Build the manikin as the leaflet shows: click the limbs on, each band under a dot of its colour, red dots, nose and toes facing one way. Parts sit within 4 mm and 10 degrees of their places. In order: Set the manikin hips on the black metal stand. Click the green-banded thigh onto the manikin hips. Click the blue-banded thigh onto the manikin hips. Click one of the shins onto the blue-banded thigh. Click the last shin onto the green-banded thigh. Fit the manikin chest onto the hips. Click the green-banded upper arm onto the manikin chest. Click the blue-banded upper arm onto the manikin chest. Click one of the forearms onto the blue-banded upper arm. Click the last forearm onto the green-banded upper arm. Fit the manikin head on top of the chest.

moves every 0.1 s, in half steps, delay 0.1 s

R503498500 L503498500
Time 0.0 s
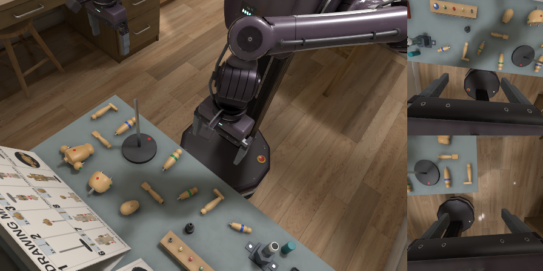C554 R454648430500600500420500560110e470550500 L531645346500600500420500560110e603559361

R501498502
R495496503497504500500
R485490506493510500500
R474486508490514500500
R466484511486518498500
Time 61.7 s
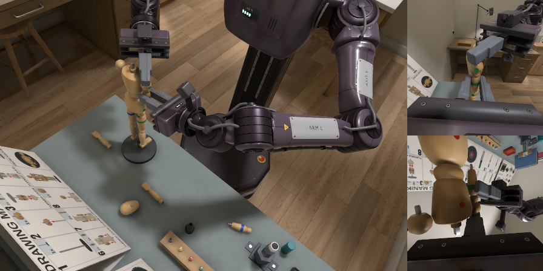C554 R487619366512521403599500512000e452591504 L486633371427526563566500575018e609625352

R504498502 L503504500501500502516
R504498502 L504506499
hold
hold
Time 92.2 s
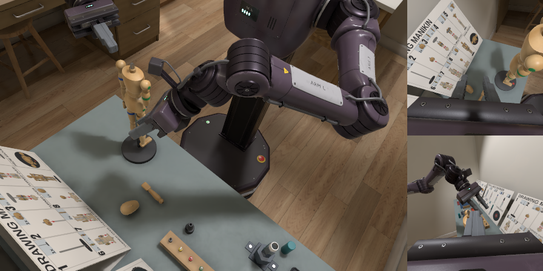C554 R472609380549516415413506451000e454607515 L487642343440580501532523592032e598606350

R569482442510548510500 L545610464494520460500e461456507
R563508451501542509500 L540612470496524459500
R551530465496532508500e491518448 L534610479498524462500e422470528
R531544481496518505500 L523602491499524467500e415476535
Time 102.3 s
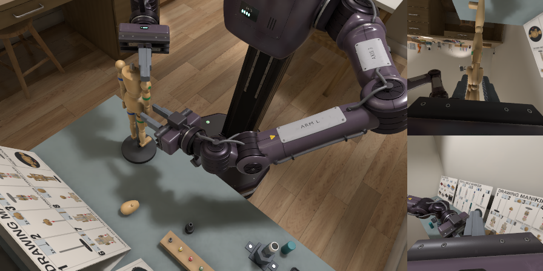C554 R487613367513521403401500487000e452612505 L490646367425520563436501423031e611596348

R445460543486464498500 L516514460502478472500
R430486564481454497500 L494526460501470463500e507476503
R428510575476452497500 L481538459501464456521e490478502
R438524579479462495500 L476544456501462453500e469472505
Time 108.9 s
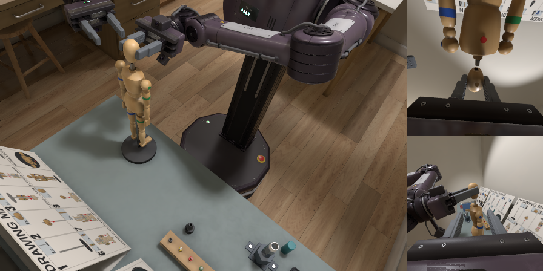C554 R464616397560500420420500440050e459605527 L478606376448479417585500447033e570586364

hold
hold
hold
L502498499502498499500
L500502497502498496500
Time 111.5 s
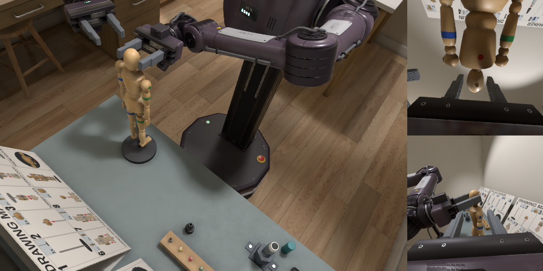C554 R464616397560500420420500440050e459605527 L478610376448481417585499448049e569588365

L505440497506506498500
L507432493514512495500
L510452483521524492500
L513482474528538491500
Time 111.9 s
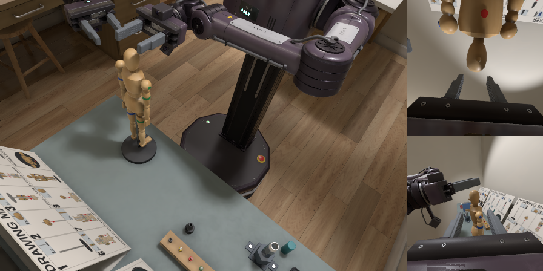C554 R464616397560499420420500440050e459605527 L478598374440491421579501439049e579593357

L525502466524546493500
L534512464515546497500
Re499504496 L539512475501534504500e610522477
L542506487488520511500e580436486
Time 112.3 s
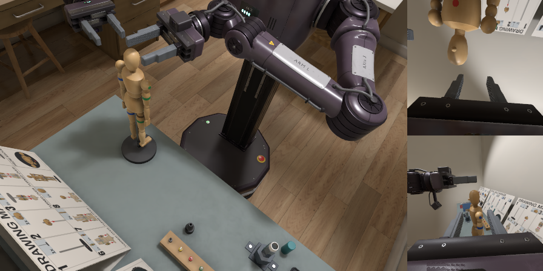C554 R464616396560500420420500440050e459605527 L485600366418501443557508418049e605607349

L542500490482512513500e551398496
L540496487482502513500e512406504
L540496487483496514500e471422511
L537498484485494510500e466448511
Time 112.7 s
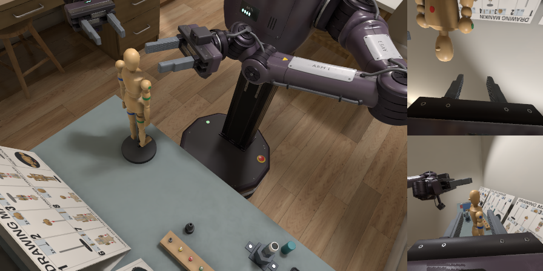C554 R464616397560500420420500440050e459605527 L493599364416486448553501415049e609587349

L533496482492494506500e490488502
L524498488498496504500e502514496
hold
L504500499
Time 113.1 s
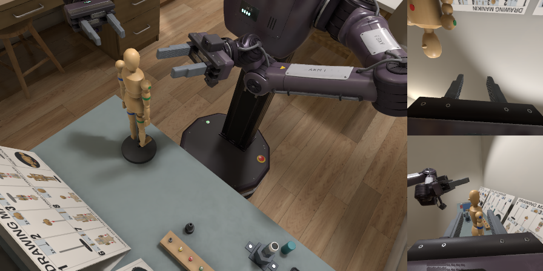C554 R464616397560500420420500440050e459605527 L498599361418481446555500417049e609586349

hold
hold
hold
L504500502
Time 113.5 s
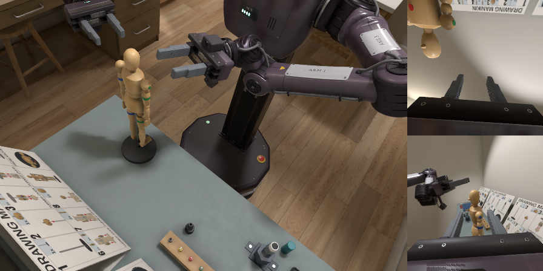C554 R464616397560500420420500440050e459605527 L498599361418481446555500417049e609586349

hold
hold
hold
hold
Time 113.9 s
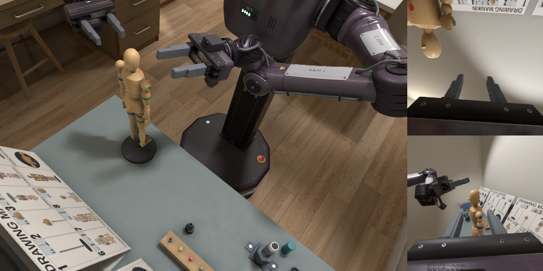C554 R464616397560500420420500440050e459605527 L498599361418481446555500417049e609586349

hold
hold
hold
hold
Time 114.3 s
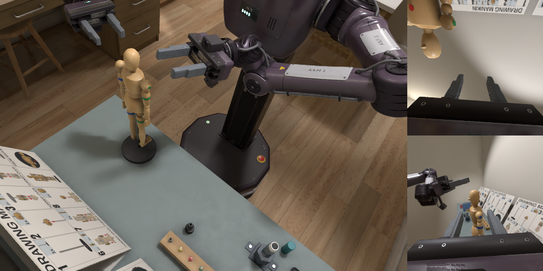C554 R464616397560500420420500440050e459605527 L498599361418481446555500417049e609586349

done
